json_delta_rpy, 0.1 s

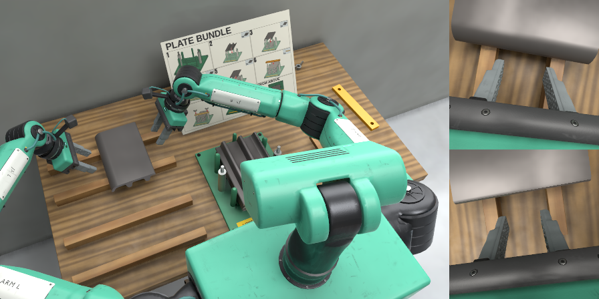R 654 63 91, 0 50 -87, 100 -2 -1, 41. L 655 273 77, 0 -53 -85, -100 2 0, 51. Base. Camera -77 217 1100, 49 -26 -83, -42 -91 3

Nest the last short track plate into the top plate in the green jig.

{"right": {"position": {"x": -0.5, "y": 7.2, "z": -8.9}}, "left": {"position": {"x": 0.4, "y": -3.5, "z": -9.7}, "grip": 0.37}}
